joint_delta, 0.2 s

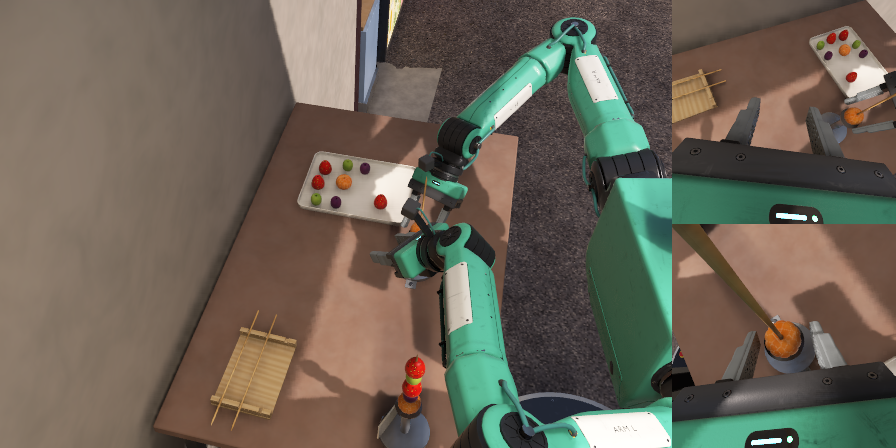R joints -16 95 9 135 -84 43 -13, 444 -289 122, 36 53 -77, 83 -56 0, 57. L joints 115 19 -101 118 -117 49 69, 521 -122 259, 51 -57 -65, -74 -67 0, 53. Torso joints 601. Base. Camera 608 678 1228, 1 -66 -75, -100 -2 0

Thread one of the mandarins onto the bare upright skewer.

R496505501501497496503499 L501501501502500501501500 B500500500
